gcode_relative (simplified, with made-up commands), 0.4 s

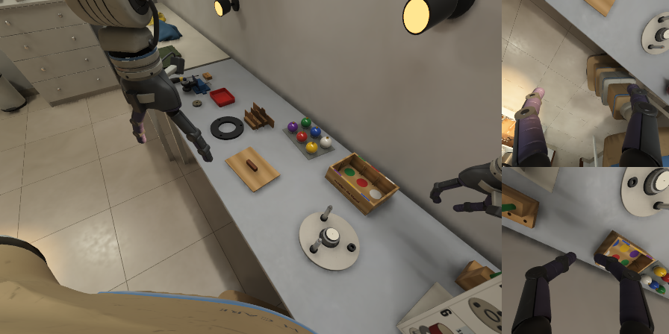R 496 -345 1006, 14 -1 -99, 18 98 2, 27, tips 0 -22 146, 0 21 146. L 312 266 1174, 0 0 -100, 0 -100 0, 126, tips 0 75 146, 0 -74 147. Base. Camera 90 26 1464, 60 21 -77, 33 -94 0

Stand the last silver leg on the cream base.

T1 G91 G1 X-16.9 Y-106.0 Z-0.6 A-0.2 B0.0 C-10.3 S27.1
T2 G91 G1 X-0.2 Y-0.9 Z0.3
